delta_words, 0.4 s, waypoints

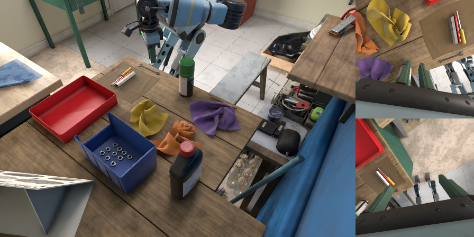R -451 457 1064, 0 100 0, -60 0 80, 110. L -105 541 790, -1 100 0, -30 0 95, 20. Base. Camera 750, -1 75 66, 100 1 0

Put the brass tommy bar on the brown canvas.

R right 0 L right 133 up 6 near 57 cw 26 B500500500
